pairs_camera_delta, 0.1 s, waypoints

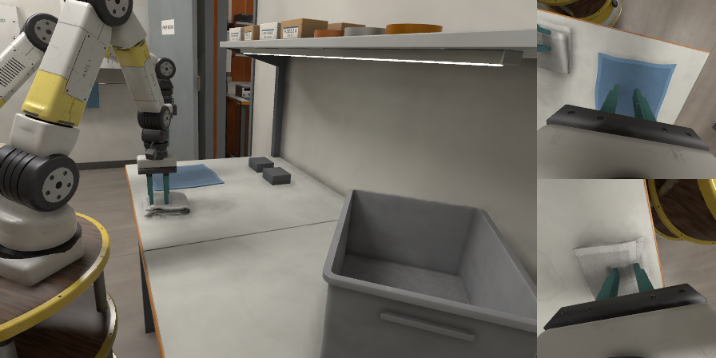R -344 67 1101, -5 94 33, -94 6 -34, 32. L -384 -137 1298, -6 94 33, -39 -33 86, 30. Camera 473, 6 -94 -33

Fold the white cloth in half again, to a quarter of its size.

R: position x=+0 y=+0 z=+0 rotation rx=+0.2 ry=-0.2 rz=-0.2 grip=+2 | L: position x=+0 y=+0 z=+0 rotation rx=-0.4 ry=+0.4 rz=-0.1
